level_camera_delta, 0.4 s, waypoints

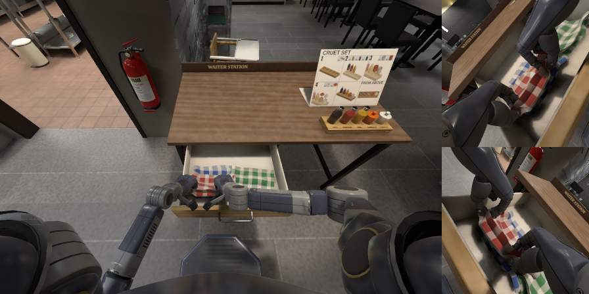R -3 722 264, 0 100 0, -41 0 91, 0, tips 15 39 125, 24 53 126, 2 54 124, -10 43 56, -22 42 51. L -136 723 264, 0 100 0, -41 0 -91, 0, tips 14 -43 123, 24 -59 125, 6 -58 124, -10 -43 56, -22 -41 51. Base. Head 0 54. Camera 1451, 0 81 58, 100 0 0

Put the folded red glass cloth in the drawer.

R500513495500499501500t505537481i496481491m504486492r500500500l500500500 L500513496t505472485i498513495m499514493r500500500l500500500 B500500500
